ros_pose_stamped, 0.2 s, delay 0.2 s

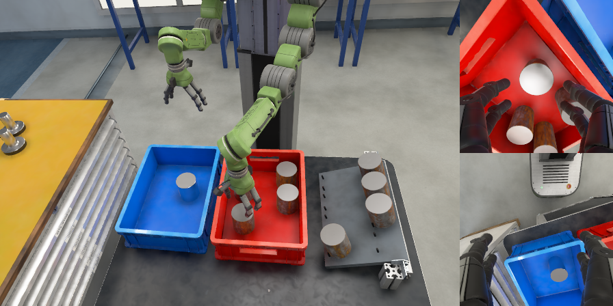R 345 -181 1007, 0 0 -100, 0 100 0, 126, tips 18 -74 147, 18 74 147, -18 74 147, -18 -74 147. L 630 160 898, 0 1 -100, -47 -88 -1, 79, tips 18 48 147, 18 -47 147, -18 -48 147, -18 48 147. Base. Camera 1189 454 1798, -60 -34 -73, -40 91 -10
right_pose: {position: {x: 0.3448, y: -0.1811, z: 1.0069}, orientation: {x: 0.000, y: -1.000, z: 0.000, w: 0.001}}
right_gripper: {position: 0.1261}
right_thumb: {thumb_x: 0.0184, thumb_y: -0.0738, thumb_z: 0.1467}
right_index: {index_x: 0.0184, index_y: 0.0737, index_z: 0.1467}
right_middle: {middle_x: -0.0184, middle_y: 0.0737, middle_z: 0.1467}
right_ring: {ring_x: -0.0184, ring_y: -0.0736, ring_z: 0.1467}
left_pose: {position: {x: 0.6296, y: 0.1599, z: 0.8980}, orientation: {x: -0.970, y: 0.243, z: 0.002, w: 0.007}}
left_gripper: {position: 0.0791}
left_thumb: {thumb_x: 0.0182, thumb_y: 0.0477, thumb_z: 0.1468}
left_index: {index_x: 0.0184, index_y: -0.0474, index_z: 0.1467}
left_middle: {middle_x: -0.0184, middle_y: -0.0478, middle_z: 0.1465}
left_ring: {ring_x: -0.0184, ring_y: 0.0476, ring_z: 0.1469}
base: {forward: 0.0000, left: 0.0000, turn_left: 0.000}

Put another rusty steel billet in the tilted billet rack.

right_pose: {position: {x: 0.3444, y: -0.1809, z: 1.0071}, orientation: {x: 0.000, y: -1.000, z: 0.000, w: 0.001}}
left_pose: {position: {x: 0.6296, y: 0.1565, z: 0.8951}, orientation: {x: -0.969, y: 0.249, z: -0.004, w: 0.001}}
left_gripper: {position: 0.0794}
left_thumb: {thumb_x: 0.0182, thumb_y: 0.0479, thumb_z: 0.1468}
left_index: {index_x: 0.0184, index_y: -0.0477, index_z: 0.1467}
left_middle: {middle_x: -0.0184, middle_y: -0.0482, middle_z: 0.1465}
left_ring: {ring_x: -0.0184, ring_y: 0.0480, ring_z: 0.1469}
base: {forward: 0.0001, left: -0.0001, turn_left: 0.000}
